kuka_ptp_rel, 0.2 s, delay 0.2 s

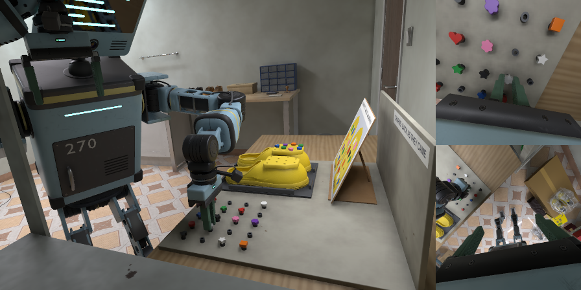R joints 139 26 -72 95 -63 115 -101, 419 -107 407, 0 0 -100, 0 -100 0, 110. L joints 107 29 -95 90 -97 81 -89, 530 129 36, 1 -1 -100, 48 -87 1, 17. Torso joints 425. Base. Camera 1091 -239 440, -77 58 -28, 62 78 -10

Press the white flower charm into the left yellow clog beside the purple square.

R: PTP_REL {A1 0.02, A2 -0.05, A3 -0.01, A4 -0.01, A5 0.01, A6 0.00, A7 0.03}
L: PTP_REL {A1 1.56, A2 1.76, A3 0.89, A4 2.00, A5 1.28, A6 1.62, A7 -0.03}
L: GRIP(0.5)
